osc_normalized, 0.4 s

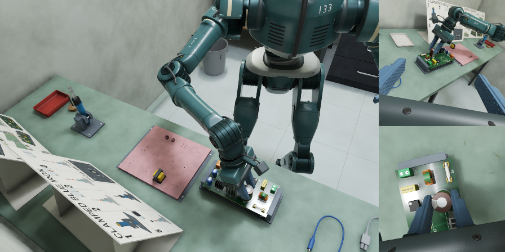R 577 -108 863, 13 33 -93, 94 -34 1, 29. L 423 218 1040, 37 -90 -24, -91 -40 9, 110. Base. Camera 971 -136 1562, -64 -19 -74, -20 98 -8

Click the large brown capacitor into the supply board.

[-0.001, 0.001, -0.039, 0.000, 0.000, 0.000, 1.00, 0.000, 0.000, 0.000, 0.000, 0.000, 0.000, -1.00, 0.000, 0.000, 0.000]
